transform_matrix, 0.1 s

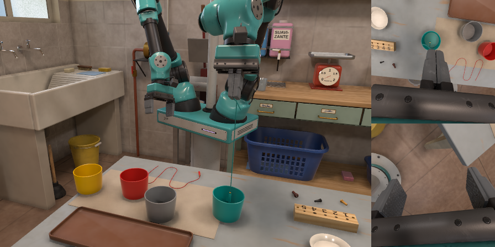R 469 110 147, 32 29 -90, 95 -11 30, 94. L 660 540 319, 36 18 -91, 34 -94 -5, 0. Camera 1200 851 454, -73 -61 -32, -65 76 1
right matrix: 0.013 0.948 0.319 0.469 0.952 -0.109 0.286 0.110 0.306 0.300 -0.904 0.147; gripper: 0.094
left matrix: 0.868 0.342 0.360 0.660 0.294 -0.938 0.184 0.540 0.400 -0.054 -0.915 0.319; gripper: 0.000

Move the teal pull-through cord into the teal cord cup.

right matrix: 0.013 0.948 0.319 0.469 0.952 -0.110 0.286 0.110 0.306 0.300 -0.904 0.147
left matrix: 0.870 0.341 0.356 0.660 0.294 -0.938 0.181 0.540 0.396 -0.053 -0.917 0.269
